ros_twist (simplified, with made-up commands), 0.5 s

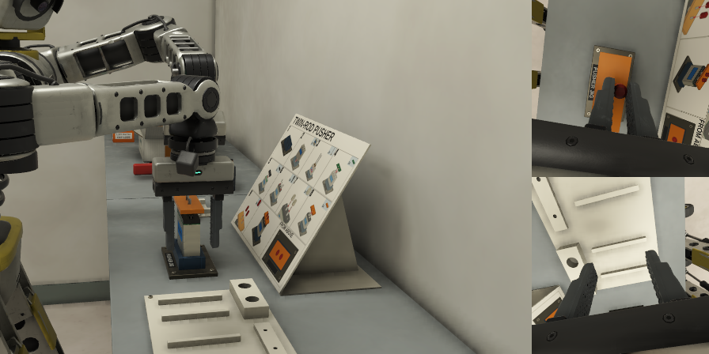R 322 -349 142, 0 0 -100, -100 1 0, 54. L 363 -61 182, 2 38 -92, 100 -5 0, 14. Base. Camera 193 -1206 436, 26 94 -22, 97 -26 3

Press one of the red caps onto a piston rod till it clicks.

right_twist: {linear: {x: 0.000, y: 0.000, z: 0.000}, angular: {x: 0.00, y: 0.00, z: 0.00}}
right_gripper: {position: 0.054}
left_twist: {linear: {x: -0.013, y: -0.041, z: -0.032}, angular: {x: -0.01, y: -0.01, z: 0.08}}
left_gripper: {position: 0.000}
cmd_vel: {linear: {x: 0.000, y: 0.000}, angular: {z: 0.000}}
